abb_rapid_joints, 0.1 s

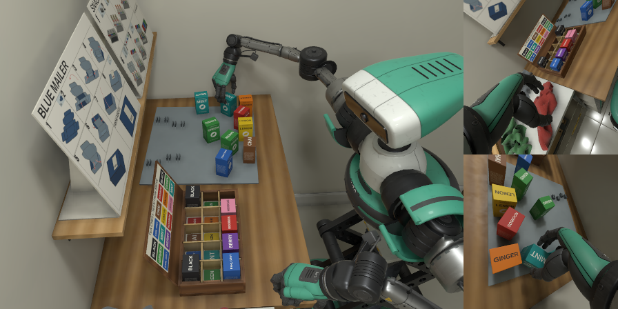R joints 129 85 -122 48 122 -85 -84, 395 -675 97, -12 -11 -99, 71 69 -17, 54, tips 15 12 125, 24 81 125, 6 81 125, -10 40 66, -22 39 59. L joints 113 101 -74 130 111 -76 -7, 377 297 243, 0 0 -100, -77 64 0, 60, tips 15 -9 125, 24 -84 126, 6 -84 125, -10 -40 66, -21 -39 59. Torso joints 191. Base. Camera 571 683 1026, -10 -73 -68, -99 14 -1
T_ROB_R: MoveAbsJ [129.1,85.3,-122.1,48.0,121.6,-85.1,-83.7], vmax, fine, tool0;
T_ROB_R: g_MoveTo 53.6;
T_ROB_R: Set_thumb [14.6,12.5,124.7];
T_ROB_R: Set_index [23.8,80.9,125.2];
T_ROB_R: Set_middle [6.5,81.1,125.4];
T_ROB_R: Set_ring [-9.7,40.3,65.7];
T_ROB_R: Set_little [-21.6,39.2,59.3];
T_ROB_L: MoveAbsJ [113.0,100.6,-74.3,130.2,111.4,-75.5,-7.0], vmax, fine, tool0;
T_ROB_L: g_MoveTo 59.8;
T_ROB_L: Set_thumb [15.3,-9.1,124.6];
T_ROB_L: Set_index [24.0,-84.1,125.5];
T_ROB_L: Set_middle [6.4,-83.8,125.3];
T_ROB_L: Set_ring [-10.0,-40.2,66.0];
T_ROB_L: Set_little [-21.3,-38.8,59.2];
Set_torso [191.1];
Set_base [0.0,0.0,0.0];

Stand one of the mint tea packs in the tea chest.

T_ROB_R: MoveAbsJ [127.9,85.3,-122.4,47.9,122.8,-84.0,-84.3], vmax, fine, tool0;
T_ROB_R: g_MoveTo 43.2;
T_ROB_R: Set_thumb [15.6,21.5,123.7];
T_ROB_R: Set_index [23.8,76.9,125.2];
T_ROB_R: Set_middle [6.5,77.1,124.4];
T_ROB_R: Set_ring [-9.8,40.3,63.7];
T_ROB_R: Set_little [-20.6,39.2,57.3];
T_ROB_L: g_MoveTo 60.0;
T_ROB_L: Set_thumb [15.1,-9.2,124.6];
T_ROB_L: Set_index [24.0,-83.9,125.6];
T_ROB_L: Set_middle [6.4,-83.1,125.3];
T_ROB_L: Set_ring [-10.2,-40.1,65.2];
T_ROB_L: Set_little [-21.1,-38.7,59.1];
Set_base [-0.1,0.1,0.0];
